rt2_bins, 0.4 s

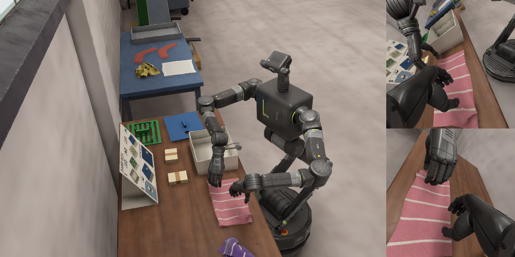R 520 116 87, -1 0 -100, 71 70 -1, 44, tips 15 17 124, 21 76 125, 4 77 125, -13 77 122, -27 78 109. L 493 272 87, 0 0 -100, 7 100 0, 44, tips 15 -17 124, 21 -76 126, 4 -76 125, -13 -77 122, -27 -79 109. Base. Camera 1220 1210 1356, -38 -72 -58, -86 51 -7

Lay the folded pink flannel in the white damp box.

0 159 159 102 129 127 189 136 128 128 128 128 128 128 128 128 128 128 128 128 128 128 128 116 90 102 128 127 81 139 128 128 128 128 128 128 128 128 128 128 128 128 128 128 128 128 128 128
